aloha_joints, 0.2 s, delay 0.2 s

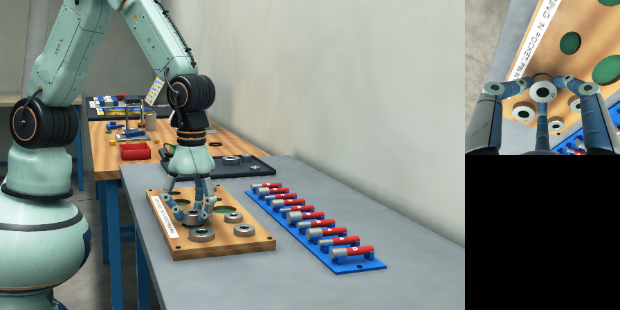R joints 46 14 120 10 39 -54, 264 -289 32, -1 0 -100, 100 1 -1, 39, tips 0 -26 145, 24 14 146, -25 14 146. Torso joints 243. Base. Camera 53 -1337 380, 27 94 -20, 96 -27 0
[0.802, 0.253, 2.100, 0.181, 0.688, -0.945, 0.27, 0.000, -0.026, 0.145, 0.024, 0.014, 0.146, -0.025, 0.014, 0.146, 0.243, 0.000, 0.000, 0.000]

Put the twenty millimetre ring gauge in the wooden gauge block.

[0.800, 0.272, 2.105, 0.187, 0.664, -0.949, 0.17, 0.000, -0.007, 0.137, -0.003, 0.002, 0.132, 0.003, 0.002, 0.131, 0.243, 0.000, 0.000, 0.000]
